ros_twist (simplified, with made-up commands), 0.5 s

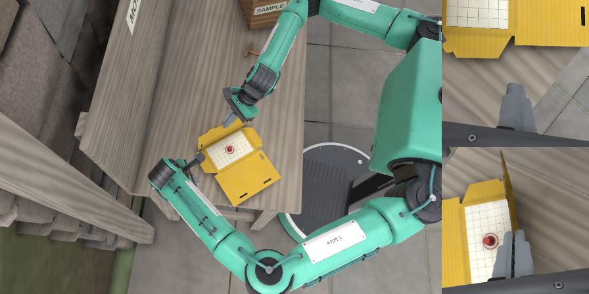R 592 81 111, 36 45 -81, 76 -65 -3, 1. L 630 293 74, -29 -24 -92, -64 77 0, 0. Base. Camera 491 543 1154, 8 -34 -94, -96 -29 2

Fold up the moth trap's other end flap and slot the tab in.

right_twist: {linear: {x: -0.020, y: 0.018, z: 0.001}, angular: {x: 0.02, y: -0.01, z: 0.04}}
right_gripper: {position: 0.000}
left_twist: {linear: {x: 0.028, y: -0.056, z: -0.028}, angular: {x: 0.01, y: -0.01, z: 0.31}}
left_gripper: {position: 0.000}
cmd_vel: {linear: {x: 0.000, y: 0.000}, angular: {z: 0.000}}
